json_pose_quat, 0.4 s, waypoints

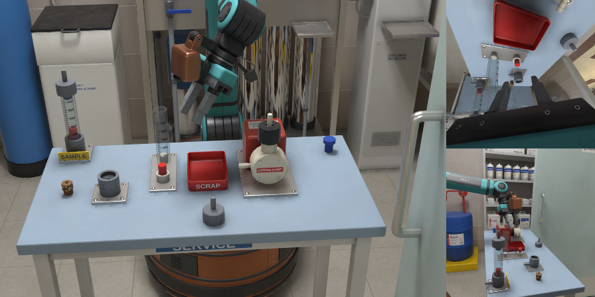R 650 -214 1020, 18 -56 -81, 95 31 -1, 44. Camera 1802 -422 1610, -84 20 -50, 24 97 -2
{"arm": {"position": [0.650, -0.214, 1.020], "rotation": [0.248, 0.556, 0.772, -0.183], "gripper": 0.044}}

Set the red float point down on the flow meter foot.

{"arm": {"position": [0.664, -0.277, 0.926], "rotation": [0.212, 0.726, 0.603, -0.255]}}
